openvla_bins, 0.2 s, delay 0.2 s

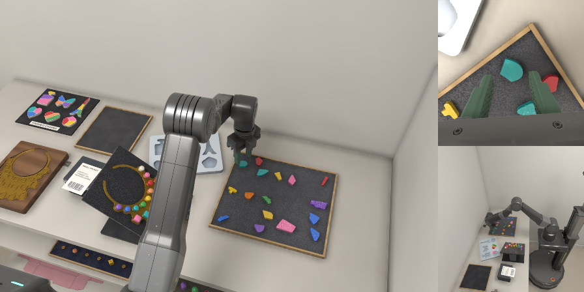R 83 37 1376, 1 68 73, 76 -48 43, 42. Base. Camera 1084, -2 -68 -73

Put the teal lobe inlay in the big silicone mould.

128 134 135 128 128 128 98 128 128 128
